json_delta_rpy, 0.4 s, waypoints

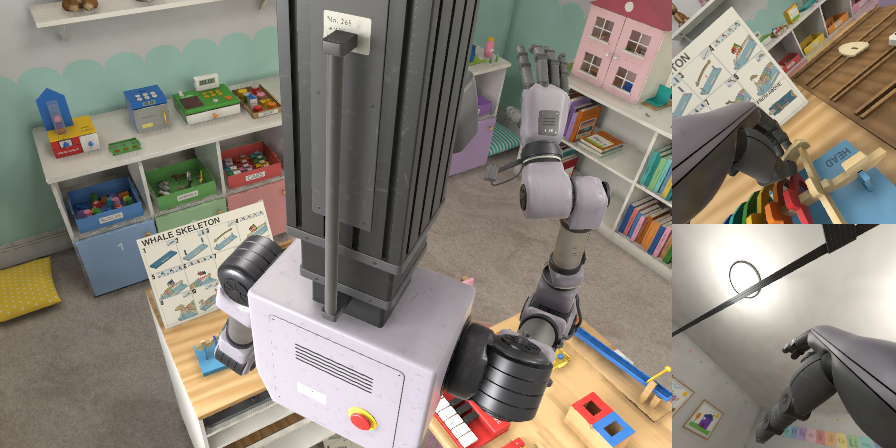R 461 -76 964, 87 49 4, -2 -3 100, 96, tips 15 -12 123, 26 105 124, 5 106 125, -16 106 122, -40 102 103. L 449 492 79, 5 0 -100, -64 -76 -3, 15, tips 15 -32 125, 22 -62 126, 5 -61 125, -12 -42 59, -27 -39 54. Base. Camera -504 -214 1388, 69 35 -64, 47 -88 2

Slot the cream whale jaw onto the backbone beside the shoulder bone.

{"right": {"position": {"x": 0.1, "y": 0.0, "z": -0.2}, "thumb": {"thumb_x": 0.0, "thumb_y": 0.1, "thumb_z": 0.0}, "index": {"index_x": 0.0, "index_y": -0.1, "index_z": 0.0}, "ring": {"ring_x": 0.0, "ring_y": -0.1, "ring_z": 0.0}}, "left": {"position": {"x": -0.9, "y": -0.1, "z": 3.0}, "grip": 0.16, "thumb": {"thumb_x": 0.0, "thumb_y": 0.2, "thumb_z": 0.1}, "index": {"index_x": 0.6, "index_y": -0.4, "index_z": 0.0}, "ring": {"ring_x": 0.0, "ring_y": 0.8, "ring_z": 6.1}, "little": {"little_x": 0.0, "little_y": 1.0, "little_z": 5.0}}, "base": {"forward": 0.0, "left": 0.1, "turn_left": 0.0}}
